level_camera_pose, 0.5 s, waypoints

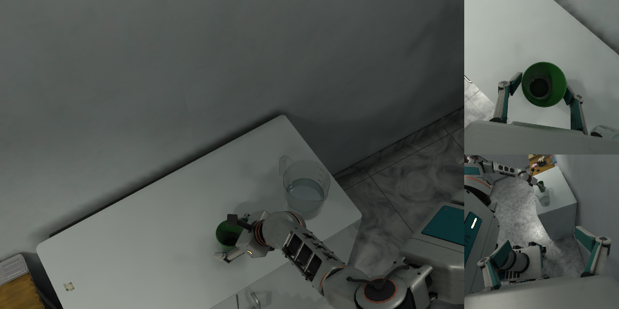R 628 1197 1073, -63 60 -49, -52 14 84, 144. L -72 1556 641, -51 82 26, 45 0 89, 93. Camera 1608, -4 87 50, 100 4 0
R657799518437560451448514584144 L482889410449582526545500589093

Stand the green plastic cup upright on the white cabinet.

L485884409449582526545500589123
